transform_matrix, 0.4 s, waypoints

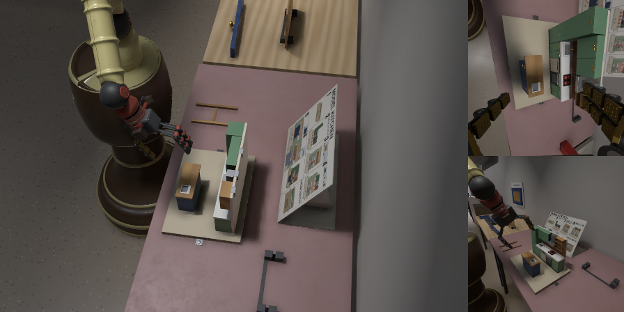R 267 -543 254, 48 -9 -88, 86 -16 48, 132. Base. Camera 476 -1524 1511, -1 61 -79, 100 -2 -2
matrix: 0.183 0.861 0.475 0.267 0.983 -0.162 -0.085 -0.543 0.003 0.483 -0.876 0.254; gripper: 0.132
base: 0.000 0.000 0.000

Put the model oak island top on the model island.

done
